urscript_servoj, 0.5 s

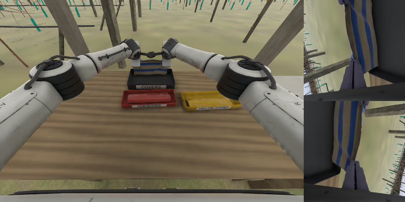R joints 87 1 -93 33 -126 44 -41, 827 -82 131, 79 0 -62, 62 0 79, 2. L joints 87 3 -93 35 53 -45 -40, 826 91 130, 79 0 -62, -62 0 -79, 2. Torso joints 358. Base. Head 0 49. Camera 148 0 474, 66 0 -75, 0 -100 0
servoj([1.5147, 0.0172, -1.6266, 0.5798, -2.1937, 0.7743, -0.7102]) # right
rq_move(251) # right
servoj([1.5109, 0.0441, -1.6184, 0.6128, 0.9274, -0.7839, -0.6989]) # left
rq_move(252) # left
set_torso([0.358])
set_base([0.000, 0.000, 0.0000])
set_head([0.0001, 0.8512])

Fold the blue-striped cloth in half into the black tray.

servoj([1.5235, 0.0691, -1.6070, 0.6914, -2.1221, 0.9006, -0.7403]) # right
rq_move(255) # right
servoj([1.5162, 0.0883, -1.5862, 0.7097, 1.0000, -0.9133, -0.7393]) # left
rq_move(255) # left
set_base([0.000, 0.000, 0.0001])
set_head([0.0018, 0.8512])
